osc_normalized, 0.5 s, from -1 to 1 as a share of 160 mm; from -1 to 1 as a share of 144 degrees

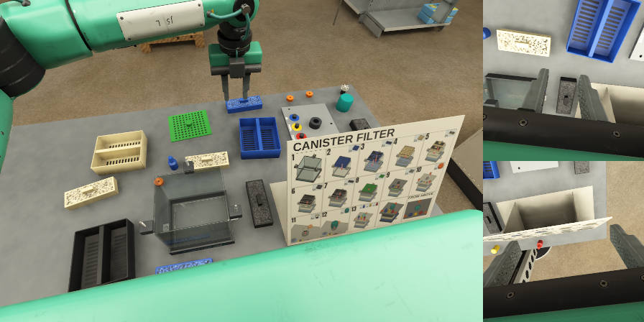R 457 -471 465, 0 0 -100, 0 -100 0, 110. L 581 -90 253, -1 1 -100, -7 -100 -1, 36. Base. Camera 125 -16 634, 55 -11 -83, -19 -98 0

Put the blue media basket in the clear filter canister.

[0.000, 0.000, 0.000, 0.000, 0.000, 0.000, -1.00, 0.056, -0.383, -0.717, 0.000, 0.002, -0.022, 0.34, 0.000, 0.000, 0.000]
